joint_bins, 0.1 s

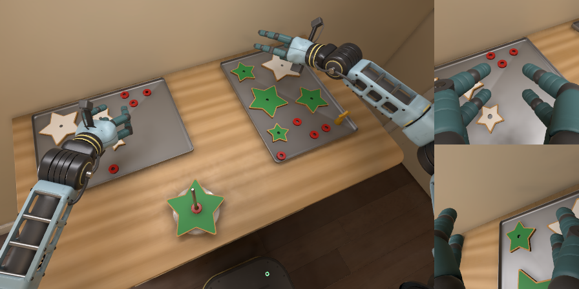R joints 83 48 -80 70 -100 27 -46, 760 -270 150, 86 30 -41, 1 -82 -58, 112, tips 19 -66 131, 19 66 131, -19 66 131, -19 -66 131. L joints 81 58 -78 91 -107 35 -77, 686 231 133, 78 -37 -50, -42 -91 0, 36, tips 19 26 131, 19 -26 131, -19 -28 132, -19 29 131. Torso joints 619. Base. Camera 270 129 668, 41 -19 -89, -37 -93 4

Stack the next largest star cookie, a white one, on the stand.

126 126 132 125 108 137 125 255 128 128 128 128 128 128 128 128 128 128 128 128 128 128 128 128 128 128 128 81 128 128 128 128 128 128 128 128 128 128 128 128 128 128 128 128
